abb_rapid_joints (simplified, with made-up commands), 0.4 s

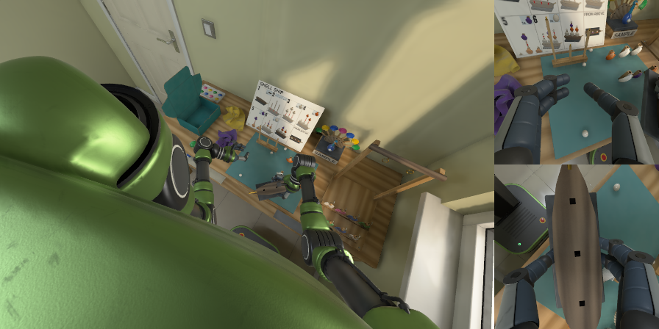R joints -30 18 63 11 -113 -27, 422 72 889, -15 46 -88, 67 70 25, 49, tips 0 -33 145, 12 35 146, -12 32 147. L joints 41 -7 91 62 -102 12, 481 310 960, 77 -28 -58, -34 -94 0, 21, tips 0 19 145, 12 -18 147, -12 -18 147. Torso joints 795. Base. Camera 86 36 1780, 37 24 -90, 55 -84 0
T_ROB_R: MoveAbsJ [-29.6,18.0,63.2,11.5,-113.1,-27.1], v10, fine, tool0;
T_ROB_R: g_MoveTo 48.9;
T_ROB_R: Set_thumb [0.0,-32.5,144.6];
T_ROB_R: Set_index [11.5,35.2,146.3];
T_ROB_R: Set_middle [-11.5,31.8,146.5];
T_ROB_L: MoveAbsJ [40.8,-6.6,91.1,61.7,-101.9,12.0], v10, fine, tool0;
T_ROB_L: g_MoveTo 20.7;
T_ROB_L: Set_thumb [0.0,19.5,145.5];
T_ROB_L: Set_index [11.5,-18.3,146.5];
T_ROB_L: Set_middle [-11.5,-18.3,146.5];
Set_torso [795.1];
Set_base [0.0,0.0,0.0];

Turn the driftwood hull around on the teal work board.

T_ROB_R: MoveAbsJ [-34.6,25.4,52.4,-5.9,-111.2,-57.3], v200, fine, tool0;
T_ROB_R: g_MoveTo 34.0;
T_ROB_R: Set_thumb [0.0,-5.9,135.6];
T_ROB_R: Set_index [11.5,13.3,141.3];
T_ROB_R: Set_middle [-11.5,9.8,140.5];
T_ROB_L: MoveAbsJ [40.9,-6.7,91.1,61.7,-101.9,11.9], v10, fine, tool0;
T_ROB_L: g_MoveTo 21.2;
T_ROB_L: Set_thumb [0.0,19.8,145.6];
T_ROB_L: Set_index [11.5,-18.6,146.6];
T_ROB_L: Set_middle [-11.5,-18.6,146.6];
